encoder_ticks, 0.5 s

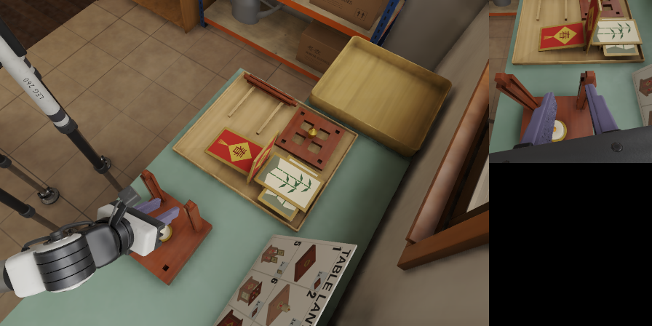R joints 36 87 -71 97 -58 75 -58, 708 250 238, -20 70 -69, 90 41 16, 36. Torso joints 641. Base. Camera 960 225 875, -33 31 -89, 62 78 4
2456,3041,1236,3146,1386,2901,1394,36,641,0,0,2048

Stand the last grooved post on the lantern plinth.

2381,3154,1242,3235,1301,2894,1401,36,641,0,0,2048
